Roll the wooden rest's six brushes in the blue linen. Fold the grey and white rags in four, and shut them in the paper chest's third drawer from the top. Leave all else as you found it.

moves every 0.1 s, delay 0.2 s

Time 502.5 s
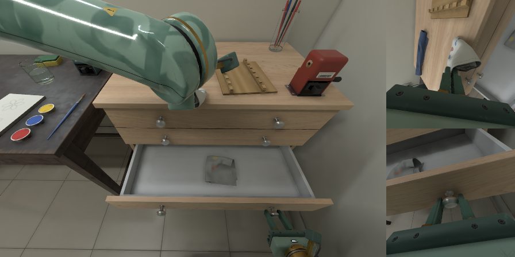C550 R572650275502552585600499499034e628578217 L494556330497568574504574433004e425502290 E500550

hold
hold
hold
hold
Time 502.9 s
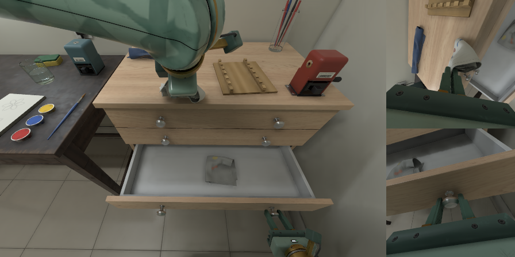C550 R572650275502552585600499499034e628578217 L494553331494574567506567426004e426500289 E500550

L499500498499499500500
L495500493498493499500
L491501488498487499500
L490501485497485499500
L490501484497484499500
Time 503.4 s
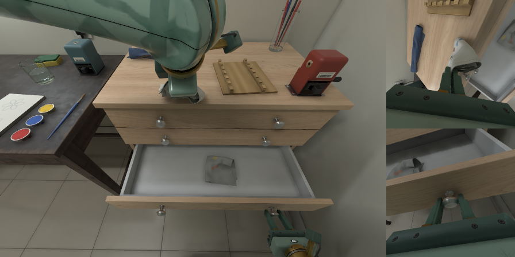C550 R572650275502552585600499499034e628578217 L493553330492575566509566426004e427499288 E500550

L490501483496484499500
L490502484496484500500
L488506486497484499500
L486511489498484499500
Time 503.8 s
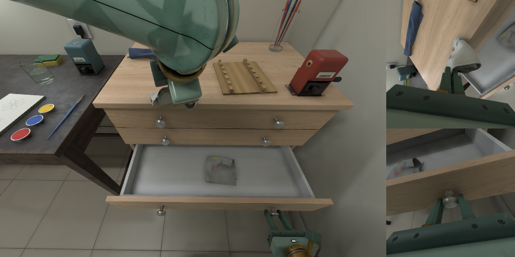C550 R572650275502552585600499499034e628578217 L489554323479578560527563427004e431492284 E500550

L485513490498484498500
L486512491498484498500
L486512490498484498500e503501501
L485512490498484499500e499506505
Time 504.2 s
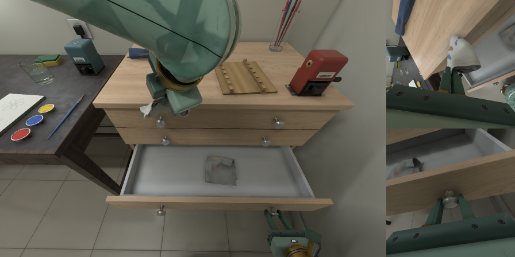C550 R572650275502552585600499499034e628578217 L484558318468580551544560433004e434488282 E500550

L485513490498484498500
L486513490498484498500
L486512490498484498500
L486513490499485499500
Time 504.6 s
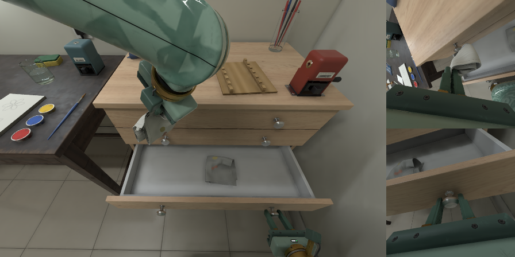C550 R572650275502552585600499499034e628578217 L478563314459582540560557443004e434489283 E500550

L486519493500485498500
L486524496502485497500
L485527498504485497500e495514510
L486527498504485497500e492520513
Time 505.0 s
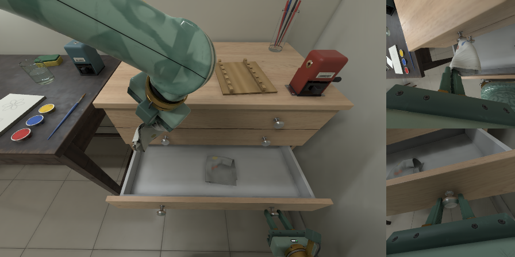C550 R572650276502552585600499499034e628578217 L472570311454584529572555458004e434489283 E500550

L486527498504485497500e492519512
L485527498504485497500e495516509
L486527498504485497500e497515508
L486527498504485498500e497515508
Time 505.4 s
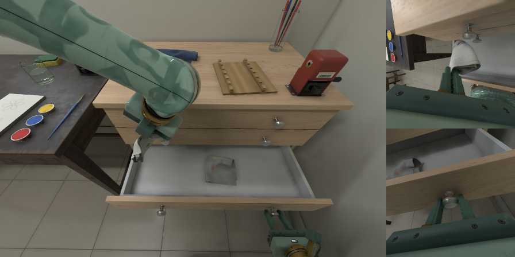C550 R572650275502552585600499499034e628578217 L466581310451584522582553478004e432496287 E500550

L486526498504485498500
L487526498503486497500
L490525500501491498500
L493523502
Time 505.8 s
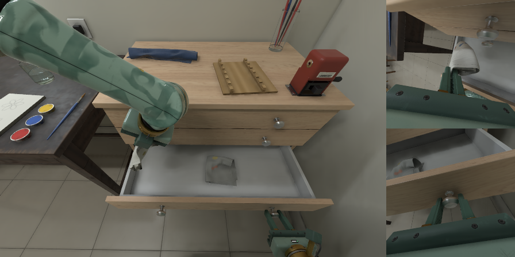C550 R572650275502552585600499499034e628578217 L460593309450585516586551500004e430502291 E500550

L496522503499500501500
L496522503498500501500e496523508
L496522504498500501500e492527508
L496522504e494526507
